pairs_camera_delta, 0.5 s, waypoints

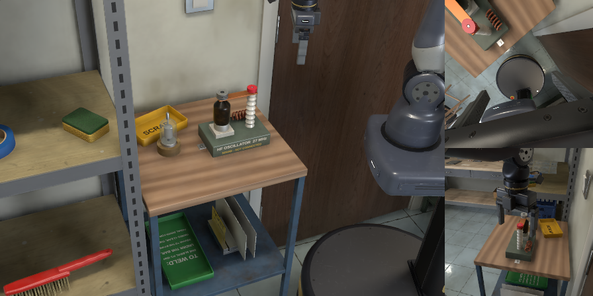R 205 -267 1497, -2 79 62, 0 -62 79, 110. Base. Camera 954, 2 -79 -62

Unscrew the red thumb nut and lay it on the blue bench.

position x=-1 y=+0 z=+1 | base forward=+71 left=-33 turn_left=+0.0
